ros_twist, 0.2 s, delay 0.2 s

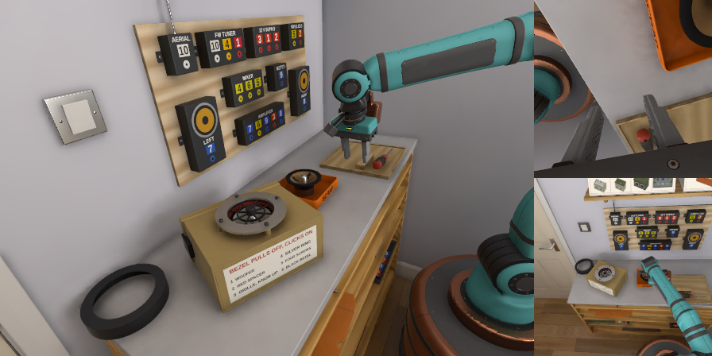R 502 45 955, -7 -22 -97, 96 -28 0, 46. Camera 377 824 1301, 43 -78 -46, -90 -43 -10

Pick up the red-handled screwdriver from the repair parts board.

twist: {linear: {x: -0.059, y: -0.222, z: -0.039}, angular: {x: -0.15, y: 0.01, z: 0.21}}
gripper: {position: 0.046}
